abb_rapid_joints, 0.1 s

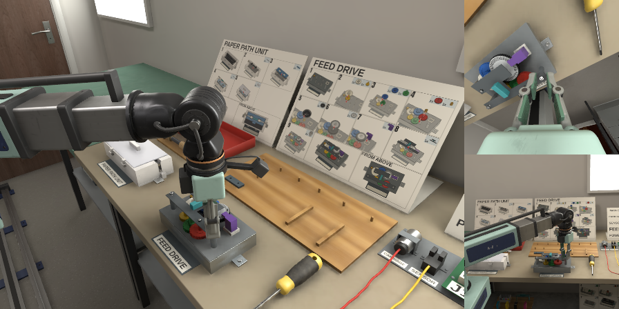R joints 48 94 74 74 0 -94 163, 458 -450 90, 0 0 -100, -52 -86 0, 18. Torso joints 634. Base. Camera 203 -847 512, 54 68 -50, 77 -63 -4
MoveAbsJ [47.7,94.1,74.2,74.3,-0.1,-94.0,163.3], vmax, fine, tool0;
g_MoveTo 18.1;
Set_torso [634.1];
Set_base [0.0,0.0,0.0];

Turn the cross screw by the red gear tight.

MoveAbsJ [47.7,93.9,74.7,74.7,-0.1,-93.8,163.9], vmax, fine, tool0;
g_MoveTo 18.2;
Set_base [0.0,0.1,0.0];
